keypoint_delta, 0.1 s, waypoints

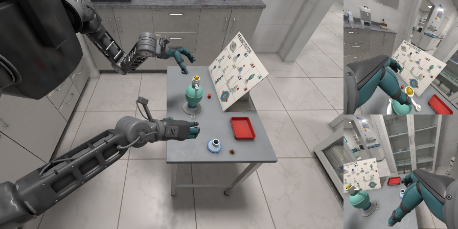R 35 497 359, 15 72 68, 98 0 -22, 96, tips 15 -13 123, 21 105 124, 4 106 125, -12 107 121. L 84 469 673, 68 67 -28, -36 -2 -93, 85, tips 15 2 125, 24 -98 126, 6 -99 125, -10 -40 66. Base. Camera 748, 0 78 63, 100 0 0

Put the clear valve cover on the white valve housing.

R499500501502500500501500498t500500500i499501500m500500500r500500500 L507512531488513514485512476t500490499i500512500m500511500r500500500 B500500500
